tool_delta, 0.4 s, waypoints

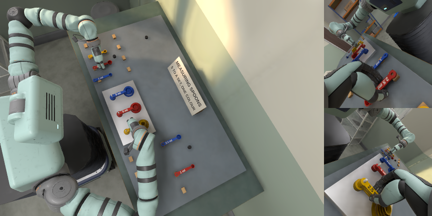R -69 840 159, 0 100 1, -45 -1 89, 9, tips 12 29 105, 18 51 105, 3 51 105. L -260 871 501, 0 100 0, -42 0 91, 25, tips 13 -21 104, 18 -58 106, 4 -58 105. Base. Camera 898, 7 95 29, 100 -8 0

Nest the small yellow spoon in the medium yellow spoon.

R500500500500500500491t500507498i500495499m500497499 L501500500501500500493t500495500i500506500m500505500 B500500500
